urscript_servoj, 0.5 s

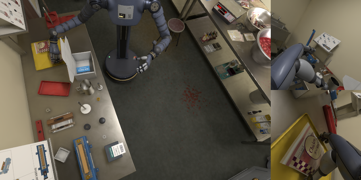R joints -21 29 52 92 62 -61 -77, 330 -647 868, 19 -41 -89, 93 35 3, 96, tips 16 -22 117, 21 117 117, 4 118 117, -13 118 115, -28 112 97. L joints 22 34 -22 116 61 -26 56, 560 76 1170, 20 -97 -17, -94 -15 -29, 96, tips 15 12 123, 21 -106 124, 4 -106 125, -13 -107 122, -28 -104 102. Torso joints 776. Base. Camera 1079 -51 2062, -33 12 -94, 4 99 11
servoj([-0.3687, 0.5096, 0.9027, 1.6076, 1.0795, -1.0684, -1.3424]) # right
rq_move(0) # right
set_thumb([0.016, -0.022, 0.117]) # right
set_index([0.021, 0.117, 0.117]) # right
set_middle([0.004, 0.118, 0.117]) # right
set_ring([-0.013, 0.118, 0.115]) # right
set_little([-0.028, 0.112, 0.097]) # right
servoj([0.3792, 0.6011, -0.3825, 2.0163, 1.0644, -0.4532, 0.9824]) # left
rq_move(0) # left
set_thumb([0.015, 0.012, 0.123]) # left
set_index([0.021, -0.106, 0.124]) # left
set_middle([0.004, -0.106, 0.125]) # left
set_ring([-0.013, -0.107, 0.122]) # left
set_little([-0.028, -0.104, 0.102]) # left
set_torso([0.776])
set_base([0.000, 0.000, 0.0000])

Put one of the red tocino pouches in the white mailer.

servoj([-0.2643, 0.6948, 0.8609, 1.3469, 1.2173, -1.3367, -1.2226]) # right
set_thumb([0.015, -0.025, 0.117]) # right
set_index([0.021, 0.117, 0.118]) # right
set_middle([0.004, 0.117, 0.119]) # right
set_little([-0.028, 0.115, 0.094]) # right
servoj([0.3820, 0.5997, -0.3815, 2.0167, 1.0622, -0.4574, 0.9857]) # left
set_torso([0.775])
set_base([0.000, 0.000, 0.0003])
